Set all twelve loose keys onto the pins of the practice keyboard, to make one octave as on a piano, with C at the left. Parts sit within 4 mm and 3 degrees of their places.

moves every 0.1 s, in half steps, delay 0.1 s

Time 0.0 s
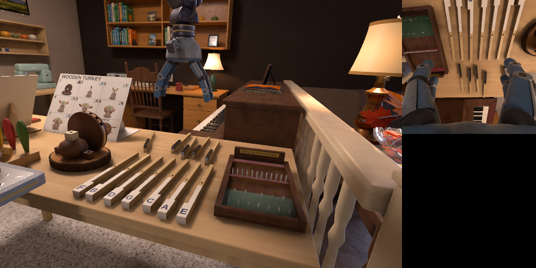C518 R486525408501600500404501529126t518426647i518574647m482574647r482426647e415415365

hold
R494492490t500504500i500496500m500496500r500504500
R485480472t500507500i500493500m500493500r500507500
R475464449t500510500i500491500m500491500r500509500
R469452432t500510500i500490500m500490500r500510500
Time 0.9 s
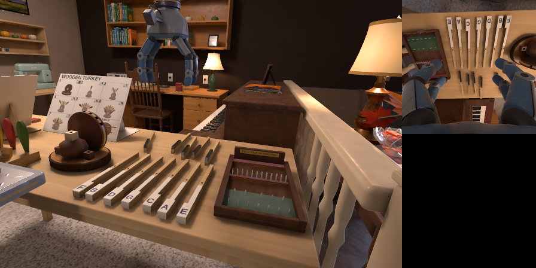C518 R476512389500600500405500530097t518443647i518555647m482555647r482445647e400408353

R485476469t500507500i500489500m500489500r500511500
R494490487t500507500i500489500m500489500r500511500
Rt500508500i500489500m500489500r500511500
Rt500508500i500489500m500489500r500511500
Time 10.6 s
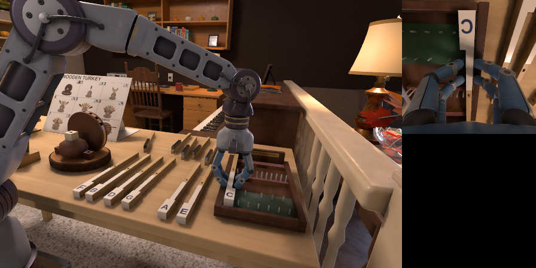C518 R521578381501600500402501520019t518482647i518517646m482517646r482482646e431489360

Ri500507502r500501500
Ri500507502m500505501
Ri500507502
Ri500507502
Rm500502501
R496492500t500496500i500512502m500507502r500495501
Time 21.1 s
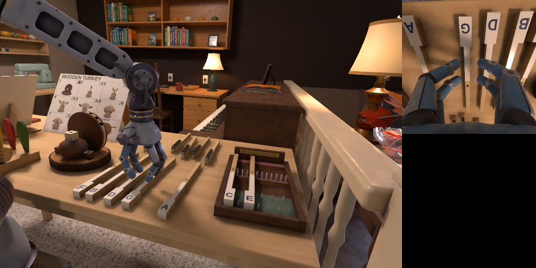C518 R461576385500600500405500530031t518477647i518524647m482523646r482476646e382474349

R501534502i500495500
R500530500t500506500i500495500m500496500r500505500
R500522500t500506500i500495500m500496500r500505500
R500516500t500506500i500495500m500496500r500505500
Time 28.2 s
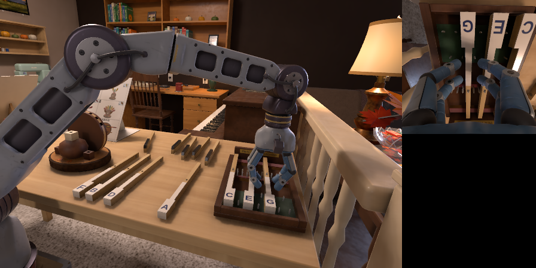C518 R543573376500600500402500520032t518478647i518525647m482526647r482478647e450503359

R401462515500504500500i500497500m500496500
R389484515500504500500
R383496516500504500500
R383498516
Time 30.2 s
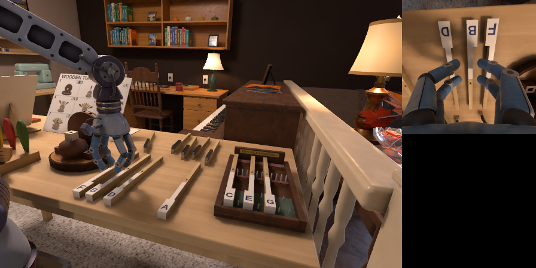C518 R438574391500600500405500532031t518477647i518523647m482524647r482476647e367475339

R500500500500502500500
hold
hold
R501512502t500502500i500497500m500498500r500502500
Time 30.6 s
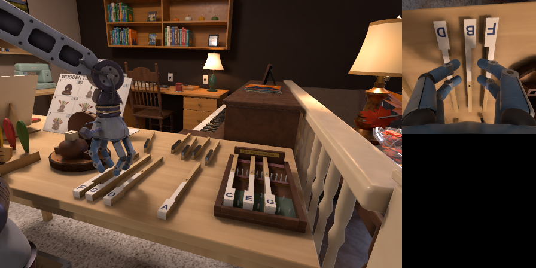C518 R438575391500600500405500532031t518477647i518523647m482524647r482476647e368474339

R501526502t500505500i500494500m500495500r500505500
R500534500i500494500m500495500r500505500
R499530498t500505500i500494500m500495500r500505500
R500522500t500505500i500494500m500495500r500505500
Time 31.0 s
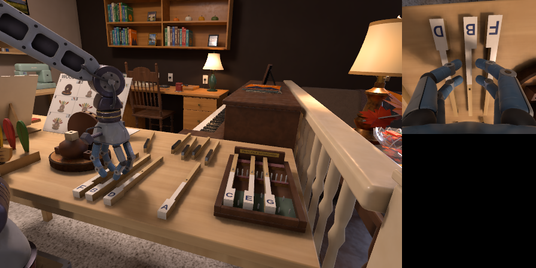C518 R438580391500600500405500532022t518481647i518519647m482520647r482480647e370474340

R500516500t500505500i500494500m500495500r500505500
Rt500505500i500494500m500495500r500506500
Rt500505500i500494499m500495500r500506500
Rt500499500i500498499m500495500r500506500
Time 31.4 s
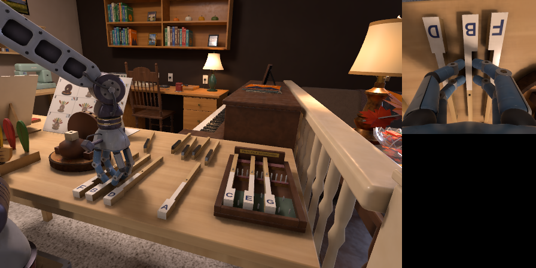C518 R438583391500600500405500532011t518486647i518513647m482514647r482486647e371474341

Rt500499500m500497500r500501500
Rt500506497i500491496m500494497r500508496
Rt500511496i500485494m500487494r500514493
Rt500513495i500481492m500483492r500519491
hold
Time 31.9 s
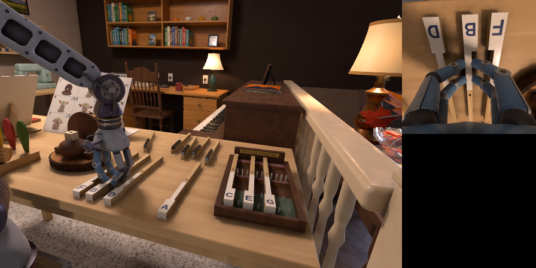C518 R438583391500600500405500532007t518488646i518511647m482512647r482488647e371474341

R500496500r500517492
R500480500
R501458502
R507430500
R520412497
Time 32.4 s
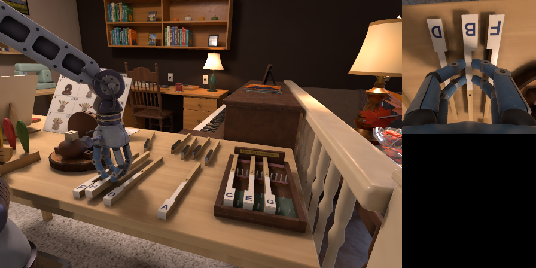C518 R438579391500600500405500532007t518488646i518511647m482512646r482488647e369474340

R547416492
R575434488501498502500
R598464486
R609486482500498500500
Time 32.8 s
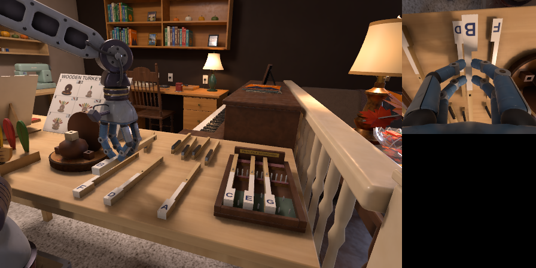C518 R447563389500600500405500532007t518488646i518511647m482512646r482488647e369474341

R613498481499498498500
R613500481499496498500
R613502481i500481491r500516493
R613500481
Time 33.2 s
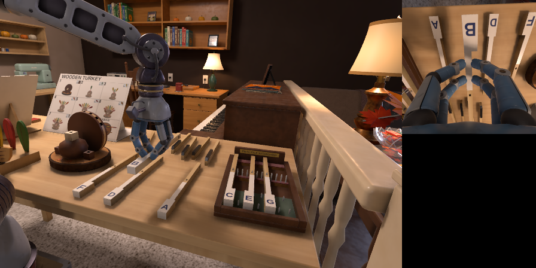C518 R470561386499600500405499530007t518488646i518511647m482512646r482488647e385474350

R612500482499498498500
R612500482501496497500
R612500482
R613500481
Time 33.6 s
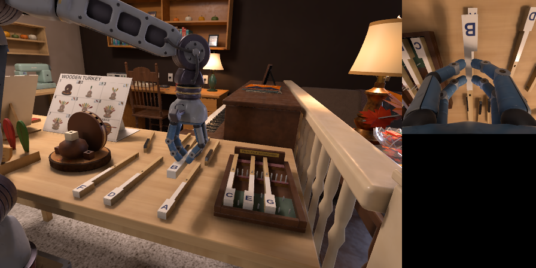C518 R493561382499600500404499528007t518488646i518511647m482512646r482488647e405477355

R614502483499498498500
R613500481500496500500
R613500481
R613500481501498497500
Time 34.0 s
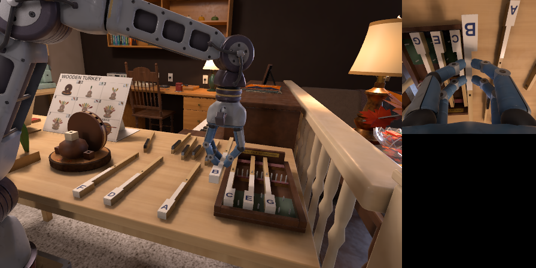C518 R516561378499600500404499527007t518488646i518511647m482512646r482488647e425485357

R612502482
R612502482499498498500
R609506482500498500500
R601512484
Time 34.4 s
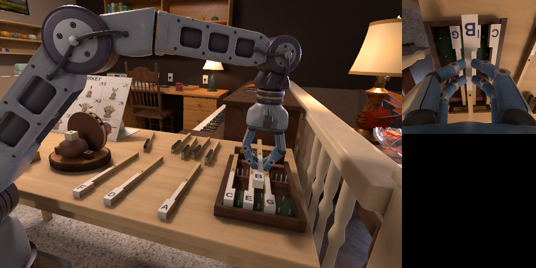C518 R539561374500600500403500526007t518488646i518511647m482512646r482488647e446499358

R575522488
R548528494
R521518496
hold
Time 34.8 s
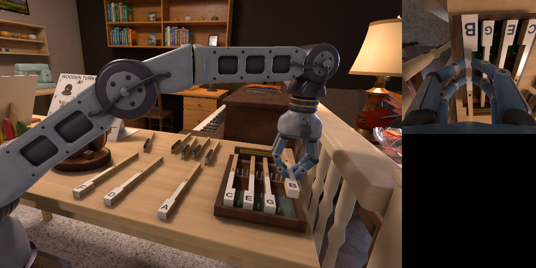C518 R555565372499600500403499525007t518488646i518511647m482512646r482488647e463517359

hold
hold
R499510503
R498522501499502498500
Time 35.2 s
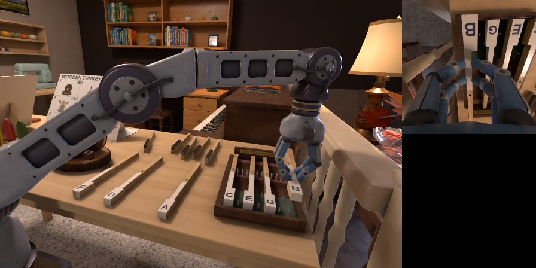C518 R556566371500600500403500525007t518488646i518511647m482512646r482488647e464518359

R498524501
R500516500
R501518502
R500520500
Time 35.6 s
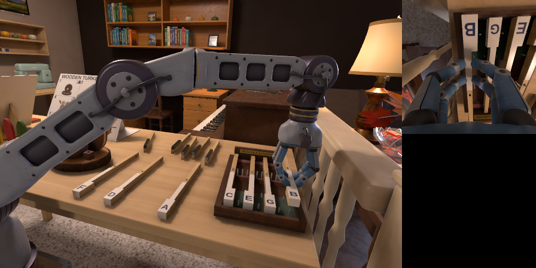C518 R556570372500600499403501526007t518488646i518511647m482512646r482488647e463516359

R500522500
R500524500
R500522500
R500516500
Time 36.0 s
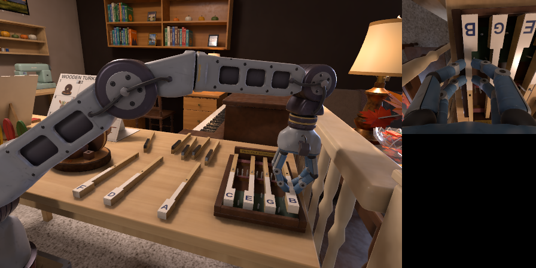C518 R556575372500600499403500526007t518488646i518511647m482512646r482488647e462516359

hold
R500502500
R500500500
hold
Rt500509496i500485493m500488495r500512496
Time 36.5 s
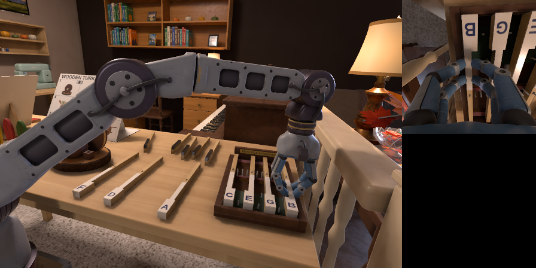C518 R556577372500600499403500526007t518488646i518511647m482512646r482488647e462516359

R500500500t500503499i500495498m500496499r500504499
Rt500499500i500501500m500501500r500500499
Rr500500499
Rt500499500m500501500r500500499
Ri500501500r500499500
Rt500497500i500503500m500503500r500497500
Rt500496500i500504500r500496500
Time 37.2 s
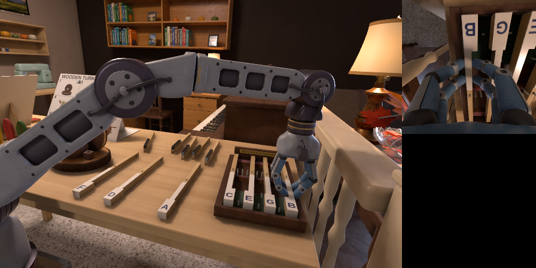C518 R556577372500600499403501526012t518486647i518513647m482514647r482486647e462516359

Rt500498500m500503500r500497500
hold
hold
hold
R497476499t500497500i500503500m500503500r500497500
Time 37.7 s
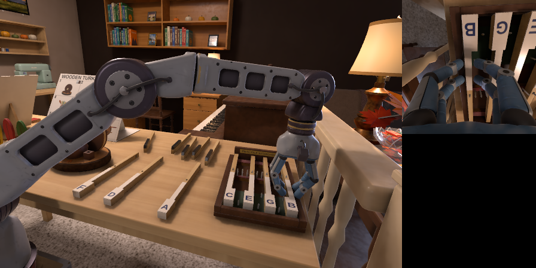C518 R556577372500600499403501526018t518483647i518517647m482517647r482483647e462516359

R489450502t500494500i500507500m500506500r500494500
R457438506t500494500m500506500r500494500
R423448513501502502500
R396466515
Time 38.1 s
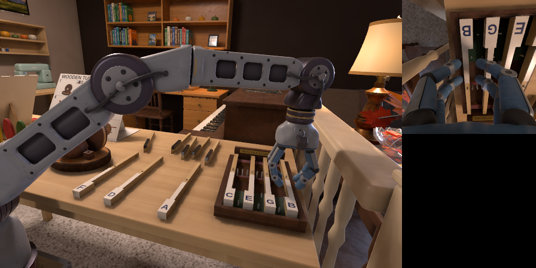C518 R553570372500600499403501526028t518478647i518522647m482522647r482478647e459512359

R387488516500502500500
R383496516500502500500
R383500516
R383500516499502503500
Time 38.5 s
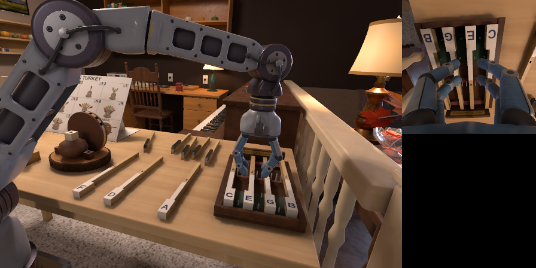C518 R530565375501600500404501527031t518476647i518524647m482523647r482476647e437492358

R383498516
R384500518500502500500
R383500516500504500500
R383500516
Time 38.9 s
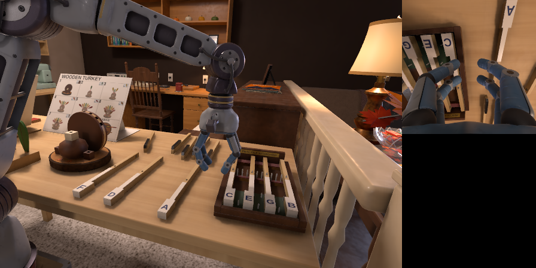C518 R506565379501600500404501528032t518476647i518524647m482523647r482476647e416481356

R386500517
R386500517501502502500
R384500518
R383500516501502502500
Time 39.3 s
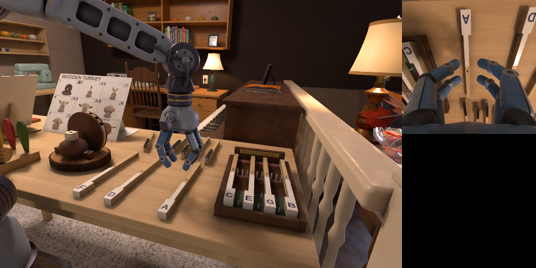C518 R482565382501600500405501530032t518476647i518524647m482523647r482476647e396475353

R386504517499502503500
R394520515
R407536513
R437546509
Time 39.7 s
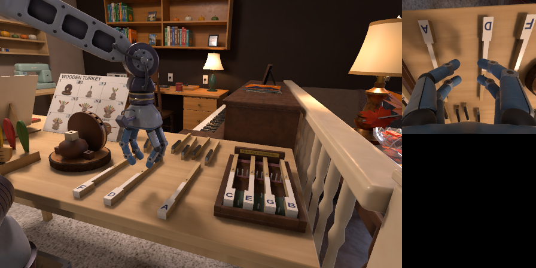C518 R459567386501600500405501532032t518476647i518524647m482523647r482476647e378474346

R467546504501502502500
R489530502
hold
R500500500
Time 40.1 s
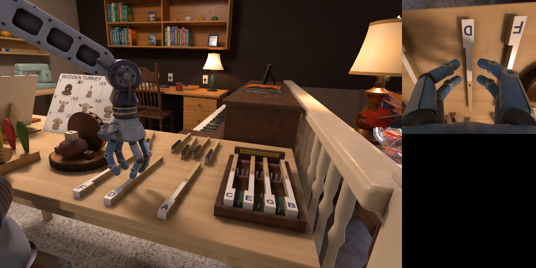C518 R450575387500600500405500532032t518476647i518524647m482523647r482476647e374474344

hold
R500502500t500502500i500497500m500497500r500502500
R500514500t500506500i500494500m500494500r500505500
R500526500i500494500r500505500
R500532500t500506500i500493500m500494500r500505500
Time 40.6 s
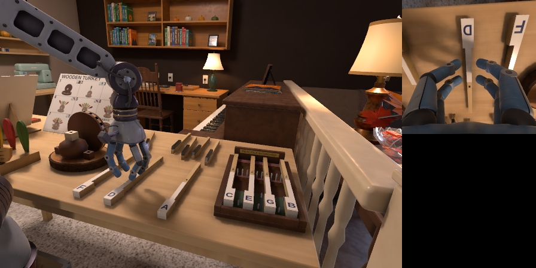C518 R450577387500600500405500532024t518480647i518520647m482520647r482479647e375474345

R502530499t500506500i500493500m500494500r500505500
R500524500t500506500i500493500m500494500r500505500
R500516500t500506500i500493500m500494500r500505500
Rt500501500i500498500m500497500r500506500
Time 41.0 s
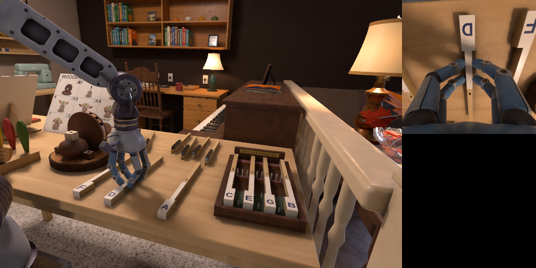C518 R450583387500600500405500532011t518487647i518513648m482514647r482485647e378474346

Ri500499499m500499499r500506500
Rt500505498i500493497m500494497r500503498
Rt500510496i500486494m500488495r500509495
Rt500513495i500480492m500482493r500515493
Rt500514494i500480491m500481492r500517493
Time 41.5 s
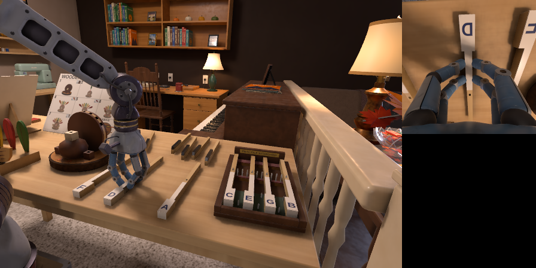C518 R450583387500600500405500532009t518487647i518512647m482512647r482487647e378474347

hold
Rm500483492
R500496500
R500482500
R500464500
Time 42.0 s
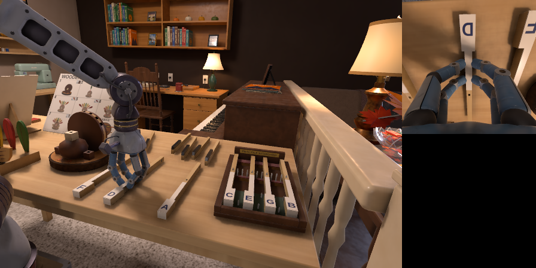C518 R450583387500600500405500532008t518488647i518511647m482511647r482487647e378474346

R504438500
R513420499
R538416497500498500500
R562430494
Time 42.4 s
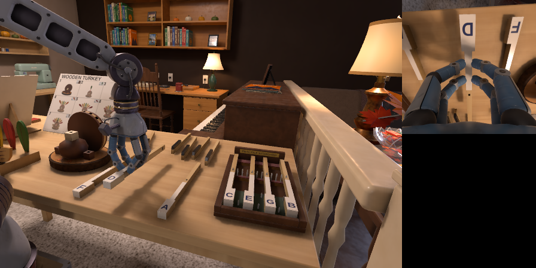C518 R452569387500600500405500532008t518488647i518511647m482511647r482487647e374474344

R585456492500496500500
R600480490
R607496490500496500500
R607498490
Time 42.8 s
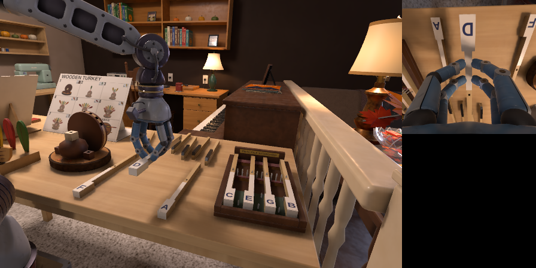C518 R470561385500600500405500530008t518488647i518511647m482511647r482487647e383474349

R607500490
R607500490499496498500
R607500490
R606500488502496499500
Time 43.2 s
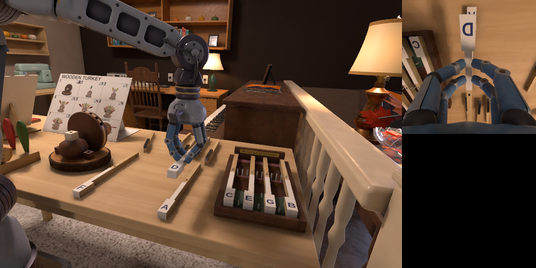C518 R492561383499600500404500528008t518488647i518511647m482511647r482487647e402477354

R606500488
R606502488501498497500
R602506490499498498500
R594514491499498498500
